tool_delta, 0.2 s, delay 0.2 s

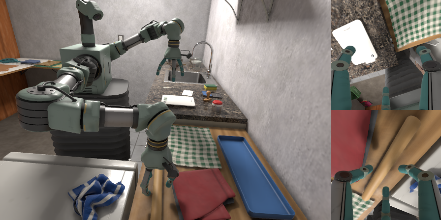R -5 462 435, 0 100 0, -100 0 0, 66, tips 0 -42 147, 35 20 146, -35 20 146. L 47 234 981, 0 100 0, 11 0 -99, 142, tips 0 82 147, 71 -41 147, -71 -41 147. Base. Camera 512, 2 41 91, 100 -6 0

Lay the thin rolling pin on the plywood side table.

R500501535500500500501t500500500i500500500m500500500 L500500500 B500500500
